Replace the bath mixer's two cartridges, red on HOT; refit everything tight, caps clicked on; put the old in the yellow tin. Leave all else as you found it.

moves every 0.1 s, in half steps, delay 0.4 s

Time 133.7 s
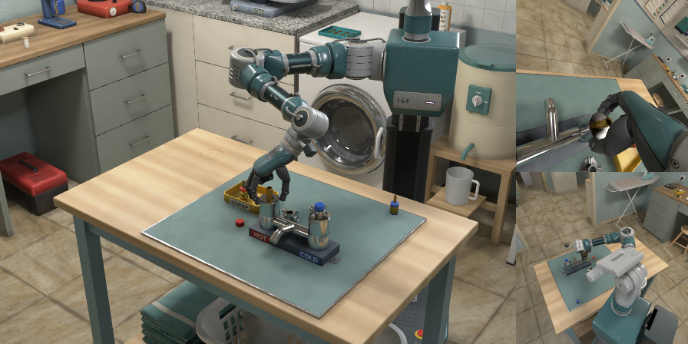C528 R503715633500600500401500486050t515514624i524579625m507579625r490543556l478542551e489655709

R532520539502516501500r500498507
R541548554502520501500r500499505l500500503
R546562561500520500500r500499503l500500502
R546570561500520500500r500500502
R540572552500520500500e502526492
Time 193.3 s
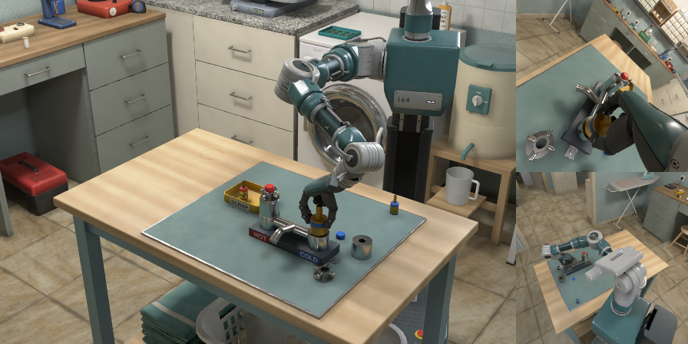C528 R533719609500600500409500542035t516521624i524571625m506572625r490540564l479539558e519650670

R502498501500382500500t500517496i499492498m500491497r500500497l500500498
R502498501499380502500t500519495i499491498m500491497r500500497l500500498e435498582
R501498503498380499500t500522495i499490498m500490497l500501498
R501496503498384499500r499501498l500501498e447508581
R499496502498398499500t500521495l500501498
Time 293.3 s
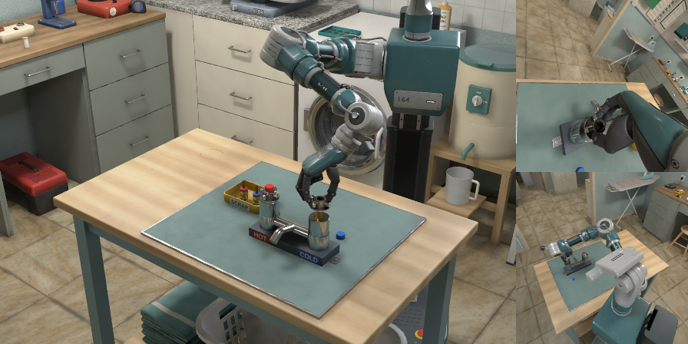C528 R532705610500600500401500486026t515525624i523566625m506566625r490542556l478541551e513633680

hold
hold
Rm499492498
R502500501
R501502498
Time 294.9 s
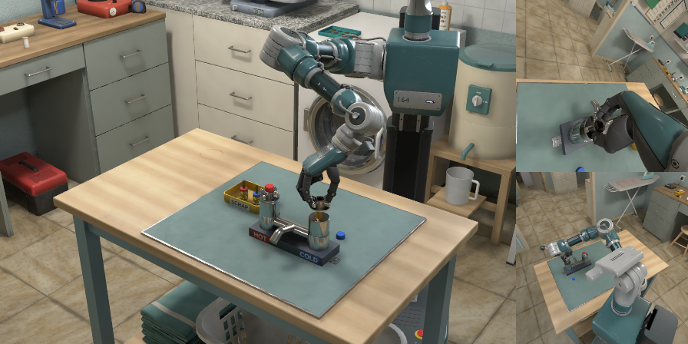C528 R532705610500600500401500486026t515526624i523566626m507567626r490543556l478541551e513633680

R504498495
R505498498
R505500503
R505504504
R505506504
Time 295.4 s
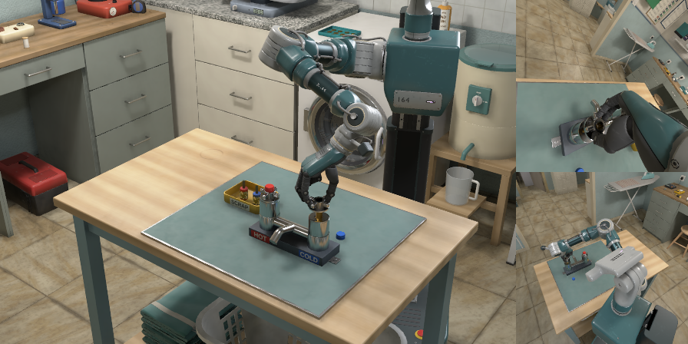C528 R532705610500600500401500486026t515525624i523566626m507566626r490543556l478541551e513634680

R504508502
R502506501
R502504501
hold
hold
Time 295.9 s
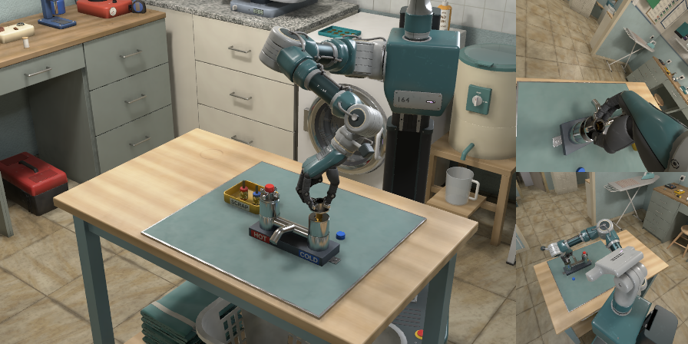C528 R532706610500600500401500486026t515526624i523566626m507566626r490543556l478541551e513634680

Rt503516496m499492496
hold
R504504502
R504516502
R504524502
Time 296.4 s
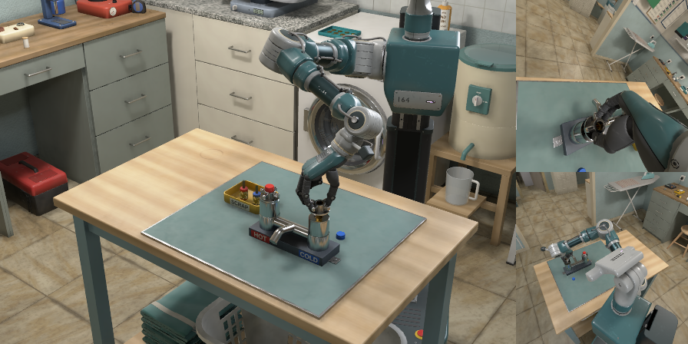C528 R532707610500600500401500486026t515526624i523566626m507566626r490543556l478541551e513635679

R504526502
R502516501
R504508502
hold
hold
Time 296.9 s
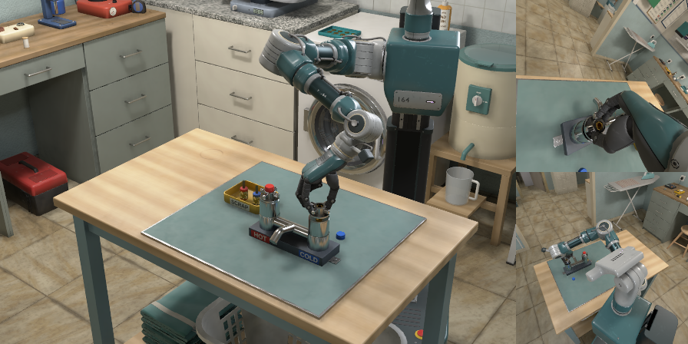C528 R532710610500600500401500486026t516525624i523566626m506566625r490543556l478541551e513636679

hold
Rt500508498i500496499m500496499
R502500501t501500500i500499500m500499500
R502498501t500499500i500501500m500501500
R502496501t500499500i500502500m500502500
R504486502t500499500i500503500m500502500
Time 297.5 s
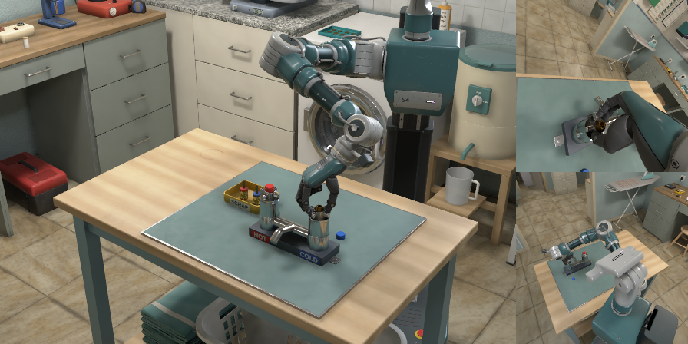C528 R532712610500600500401500486026t516525624i523566626m506566625r490543556l478541551e513637678

R504472502t500501500i500501500m500500499e502484505
R504454502500498500500t500498500i500502500m500502500e499476511
R505446504500496500500i500502500e499474513
R515458516500496500500t500499500m500503500r500498504l500499504e496480514
R526480530500494500500r500499504l500499503e495486511
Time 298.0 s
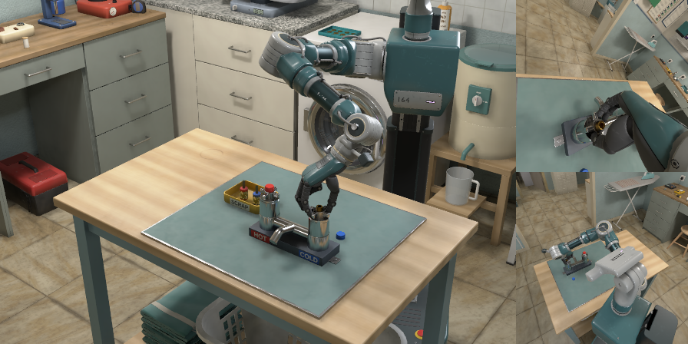C528 R532711610500600500401500486031t515523624i523569626m507569626r490543556l478541551e513637679

R543510549500492500500i501500500r500499507l501498506e494496508
R554530560500492500500r500499505
R561548568500492500500r500499505l500500503
R559556563500492500500r500500502l500500502
R546570548502492501500r500500502
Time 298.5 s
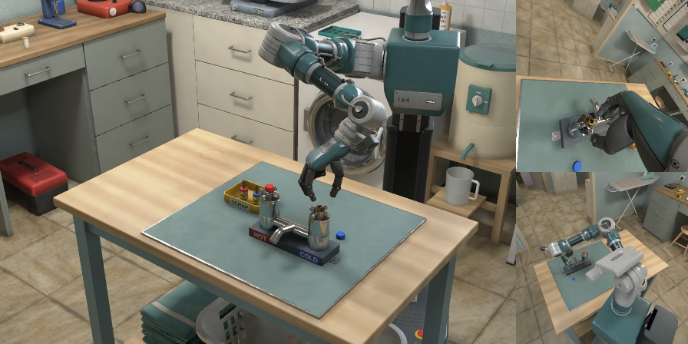C528 R535702613500600500402500482034t515522624i523571626m507571625r490541560l478540554e512631682

R530584531502492501500r500500501e509536476
R513590515500492500500e508540477
R506586505500492500500
R504566502
R502542501500498500500
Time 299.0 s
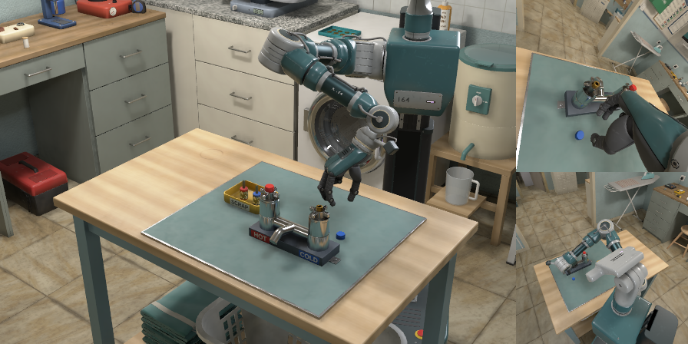C528 R549719628500600500403500475034t515522624i524571626m507571625r490540566l478539559e513637679

R502518501
hold
hold
hold
hold
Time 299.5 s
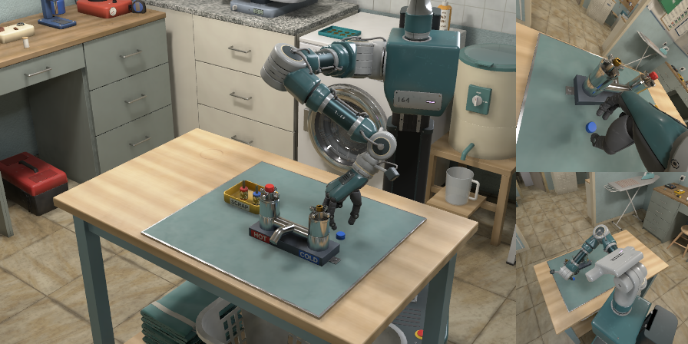C528 R549733628500600500404500471034t515522624i524571626m507571625r490540566l478539559e514644675

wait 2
R501506503
R501514503
R501528503e497526496
R502534501t500503500i500498499m500498500e492542498
R501532503t500504500i500497500e491540500
R501522503t500502500i500498500
R502510501t500503500i500498500
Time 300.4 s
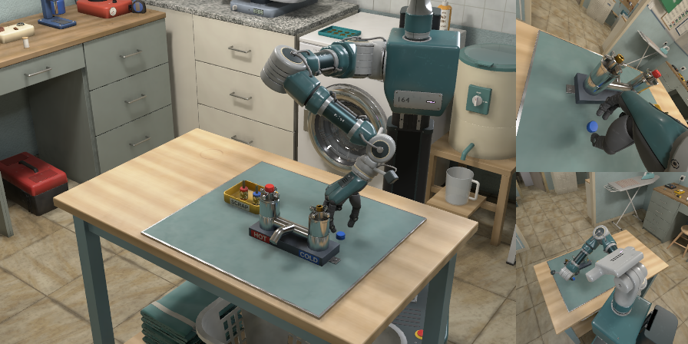C528 R549736628500600500404500471034t515522624i524571626m507571625r490540566l478539559e514647675

Rt499500500i499500500m500499500
Ri500501500
Rt500502500i500497500m500498500
Rt500505500i500495500m500496500
Rm500496500
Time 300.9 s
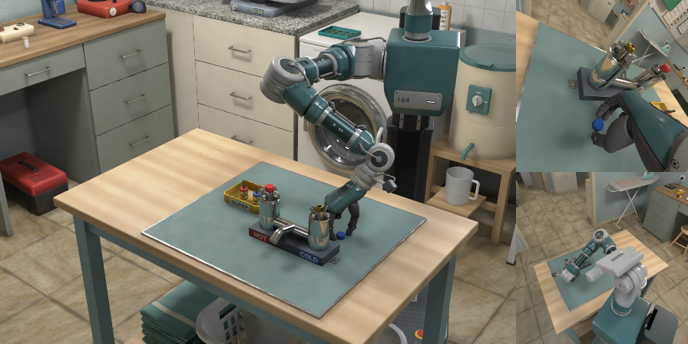C528 R549741628500600500404500471028t515526624i524568625m507569625r490540566l478539559e513652675

Rt500504500i500495500m500495500
Rt500499500i500499500m500495500
Rt500499500m500495500
Rt500503499i500497499m499500500
Rt501509498i500496499m499500499r500500499l501500499
Rt501510498i499495499m500499499r500500497l501500497
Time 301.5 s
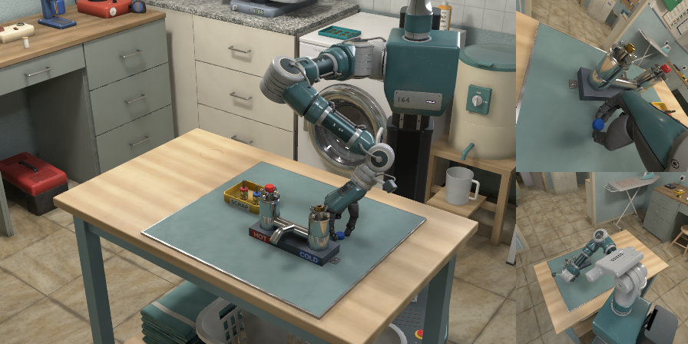C528 R549741628500600500404500471020t515529625i524564626m507564625r490540566l478539559e513652675

Ri499496499
Rt501507499m500497499r500500497
Rr500500497l500500498
Rl500500498
Rr500500497l500501498
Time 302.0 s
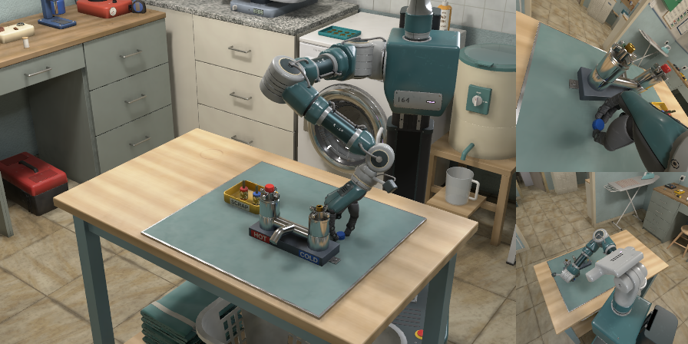C528 R549741628500600500404500471018t515530624i524563626m506563625r490540564l479539557e513652675

R502494501
R502480501t500507498i499495499r500501498l500501498
R502454501500502500500
R503426504500504500500
R502402501500506500500r500501498l500501499e491446520
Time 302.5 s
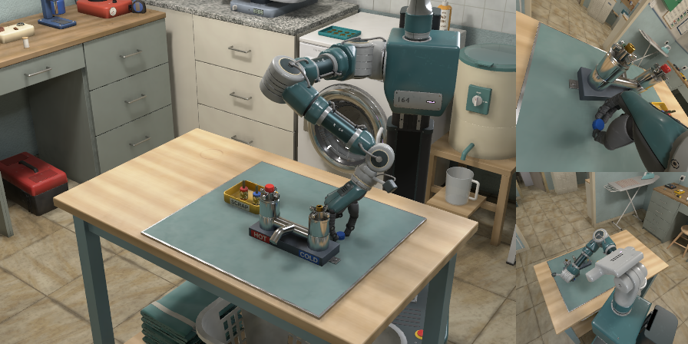C528 R549741628500600500404500471018t515530625i524563626m506563625r490540561l479540554e513652675

R499390497500508500500e494440522
R488388483500508500500t501509498e493440525
R472396465500508500500t501508498r500501499
R460404448500508500500
R453412440500508500500
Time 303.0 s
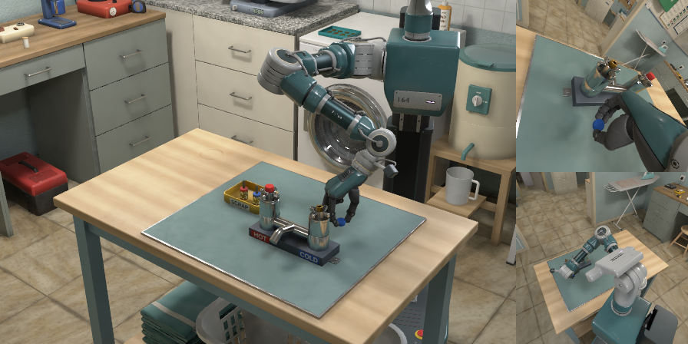C528 R548725628500600500403500474018t514530624i524563626m506563625r490541558l478541552e511642679

R453422440500508500500
R456432447500508500500
R468462461499506502500
R481500475499504502500e509500491
R492530488499504502500
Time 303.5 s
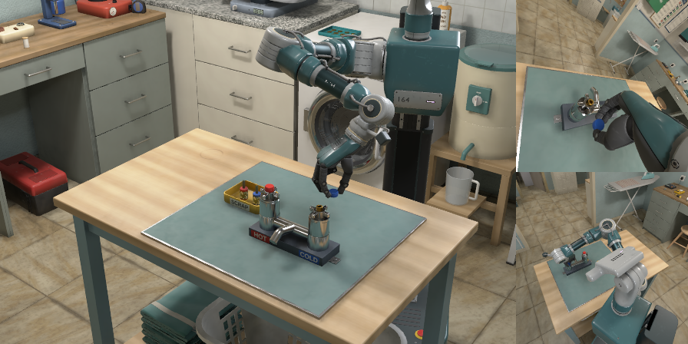C528 R541703619501600500402501480018t514530624i524563626m506563625r490542557l478542552e510634682

R500536496
R502528501
hold
hold
R504500502
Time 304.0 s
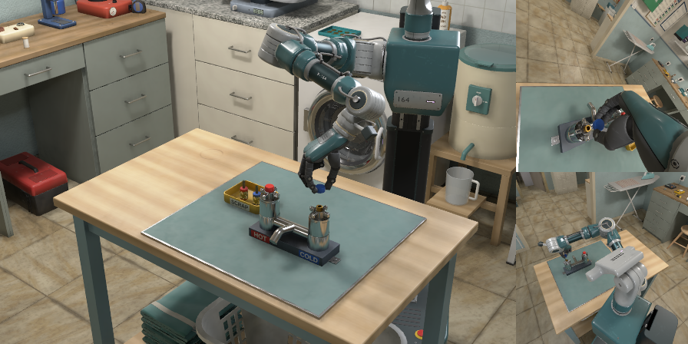C528 R533698610500600500401500486018t514530624i524563626m506563625r490543557l478542552e512633681

hold
hold
hold
hold
R503500504
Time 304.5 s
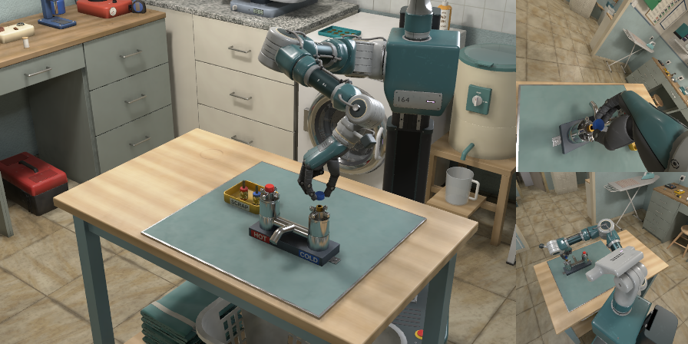C528 R533700610500600500401500486018t514530624i524563626m506563625r490543557l478542552e512634680

R503504504
R503508504
R504510502
R504510502
R504510502t502507498i499495498
R502510501
R502508501
R502508501
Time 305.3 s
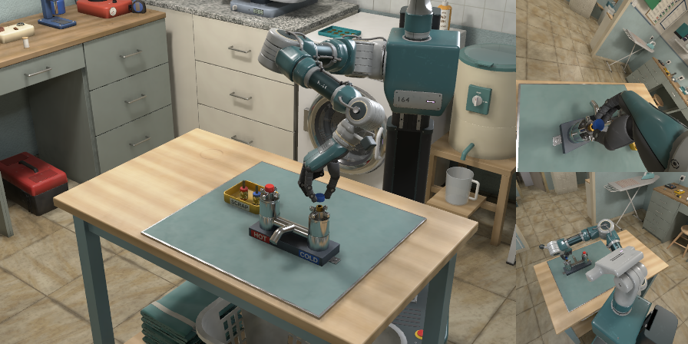C528 R533702610500600500401500486018t514530624i524563626m506563625r490543557l478542552e512635680

R503508504
R503510504
R502510501
R502510501
R502510501
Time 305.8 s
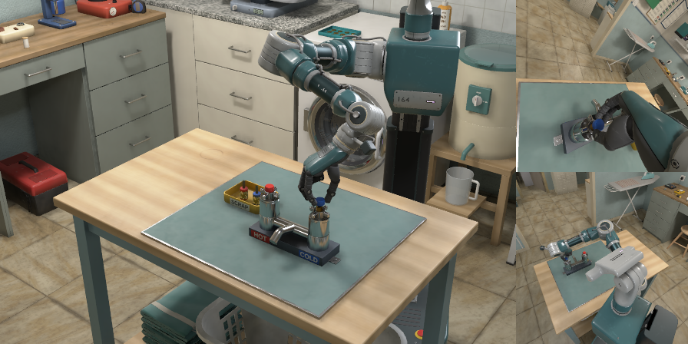C528 R533705610500600500401500486018t515530624i523563625m506563625r490543557l478542552e512637680

hold
R504502502
hold
hold
Rt500504499i500497499m500499499
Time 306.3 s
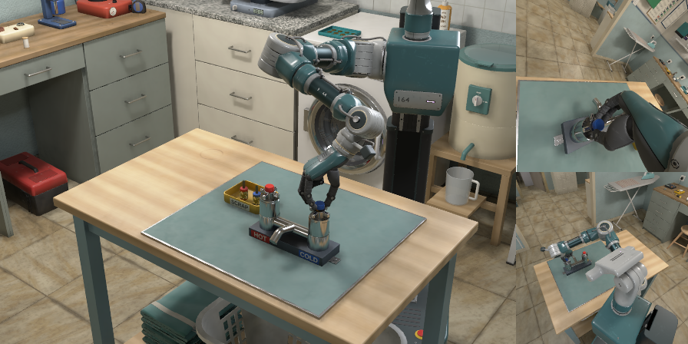C528 R533708610500600500401500486018t515530624i523563625m506563625r490543557l478542552e512638679

Rt500499500i500499500m500499500
Ri500501500m500501500
Rt500498500i500502500m500502500
Rt500498500i500502500m500503500
Rt500497500i500503500m500503500
Rt500497500i500503500m500503500
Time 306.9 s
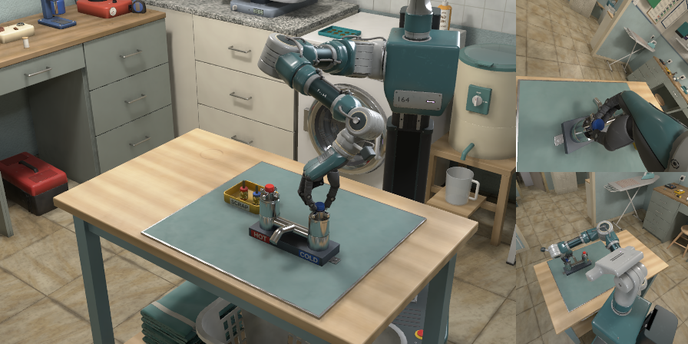C528 R533708610500600500401500486019t515529624i524563625m506563625r490543557l478542552e512638679

Ri500503500r500499504l501498502
Rm500502500l500499503
Rl501497504
R502494501r500498504l500499505
R502486501
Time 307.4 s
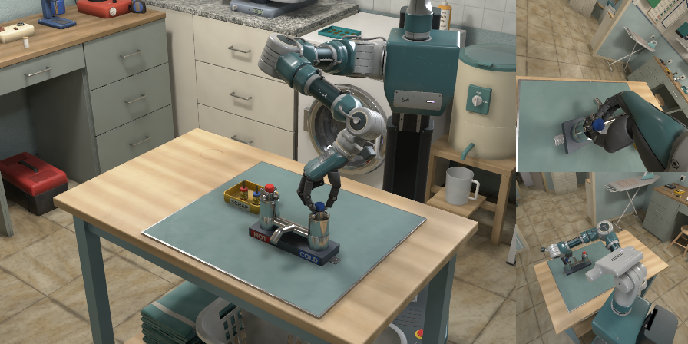C528 R533708610500600500401500486027t514525624i524568625m506568625r490542557l478541552e512638679

R502478501r500499503l500501503
R504476502r500500502
R504482502r500500502l501500501
R502490501
R502496501
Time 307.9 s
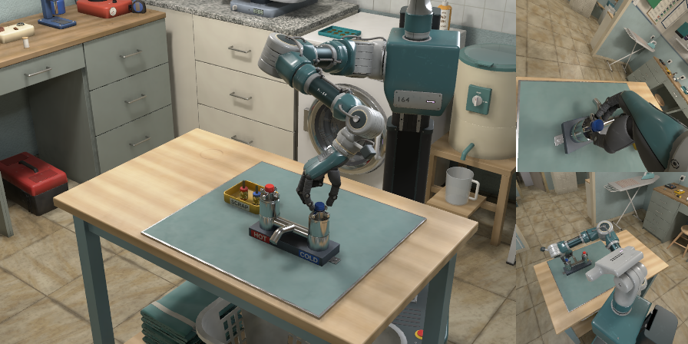C528 R533706610500600500401500486029t514525624i524569625m506569625r490540563l478539558e512638679

hold
Rt501505500i500495500m500495500
hold
Ri500495500
Rt500504500i500495500m500495500
Ri500495500
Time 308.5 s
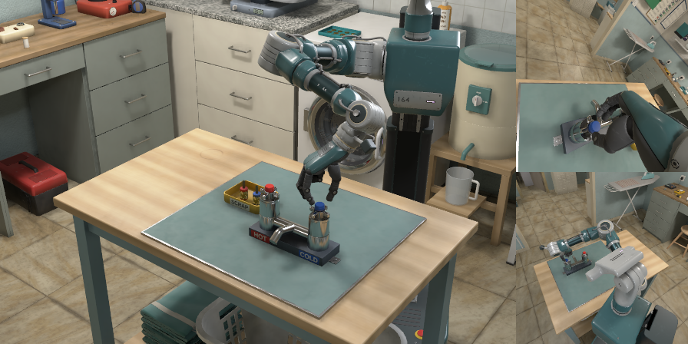C528 R533703610500600500401500486029t514525624i524569625m506569625r490540565l479539560e512636680

Rt500504500i500494500m500495500
Rt500504500i500494500m500495500
Rt500504500i500494500m500495500
Rt500504500i500494500m500495500
Rt500504500i500495500m500495500
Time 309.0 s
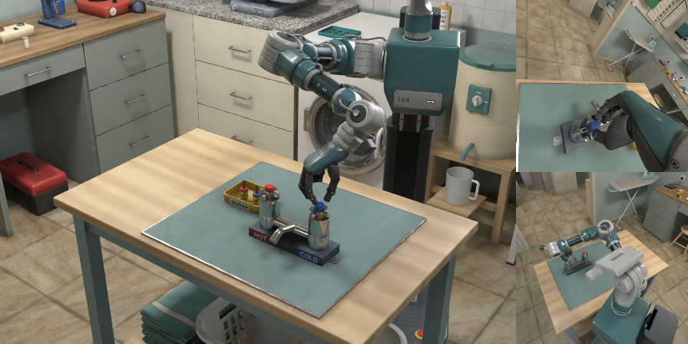C528 R533703610500600500401500486013t515532624i524560626m506561625r490540565l479539560e512636680

Rt500504500m500495500
Rt500504500
R504502502t500505500
R504506502t500503499i499498499m500498499r500501500e504498497
R502514501t500507497i499496498m500496498r500501499l500500498
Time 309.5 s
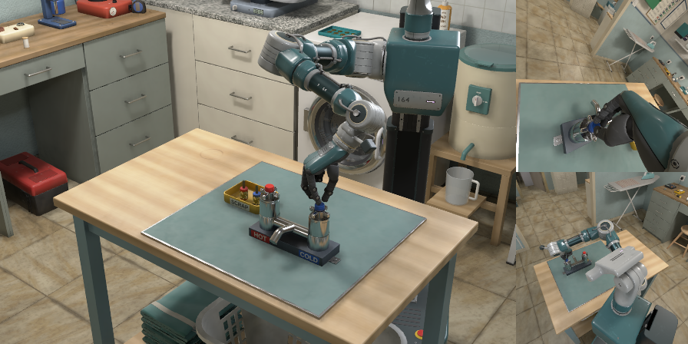C528 R533703610500600500401500486000t515538624i524552626m506553625r490540565l479539560e512636680

R501518503t500506498r500500497l500500497
R501520503t500504499i499498499m500498499r500500497
R503528504t501508497i499496498m500497498r500500497l500500498
R503532504t501514495i498494498m499494498r500500497l500500498
R503534504m499494498l501501498
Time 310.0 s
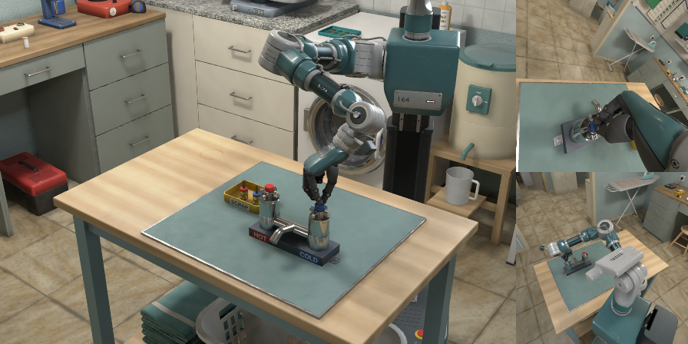C528 R533705609500600500401500486000t515541624i524550625m506550625r491540565l479539559e512636679

R504536502r499500497l501501498
R503536504m500495497l501501498
hold
Rr500501498l500500498
hold
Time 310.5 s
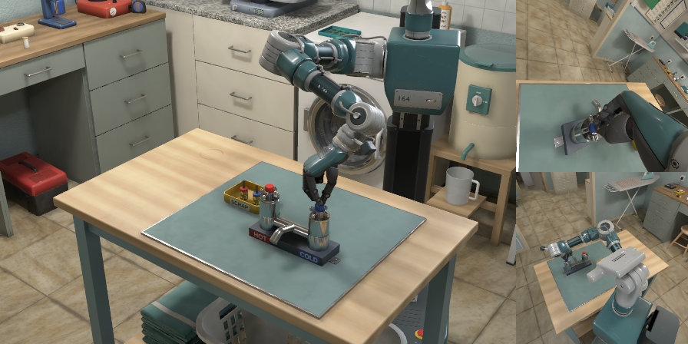C528 R533705609500600498401499486000t515542624i523549625m506548624r491540560l479540555e512637679

hold
R503526504r500501499l500501499
R503514504t502512496m499496498
R503486504t501502498i500504500m500505500r500500501l500500501
R505456504t500482501i502521502m500518501r500501504l501497503
R507426510t500468501i502532501m501534501r500499505l500499504e502462514
R511412518t499469501i501527500m500528501l500499504e502456519
R520418538i499517499m500518500r500497504e497458525
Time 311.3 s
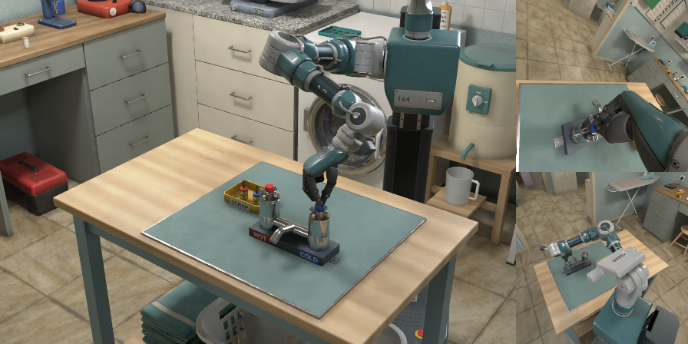C528 R533705609500600499401500486000t515542624i523549625m506549624r490542557l478541551e512637680

R527428555i498506499r500499503e493462530
R530442564t500498500l501500502e497452536
R529452562r500501502e500452533
R523468546e502464525
R517482530l500500502e504476515
